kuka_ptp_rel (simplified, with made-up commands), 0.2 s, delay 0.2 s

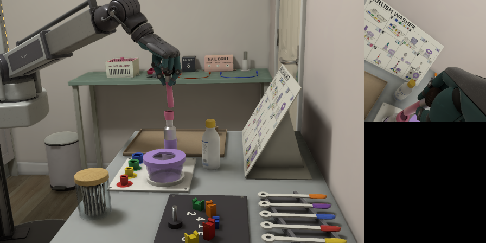R joints 50 106 253 14 -72 -21, 608 -577 258, 1 1 -100, 88 -48 0, 8, tips 15 37 121, 24 61 122, 6 60 122, -8 29 64, -17 31 57. Torso joints 595. Base. Camera 494 -1719 466, 13 95 -28, 99 -14 -4

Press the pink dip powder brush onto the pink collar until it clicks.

GRIP(0.0)
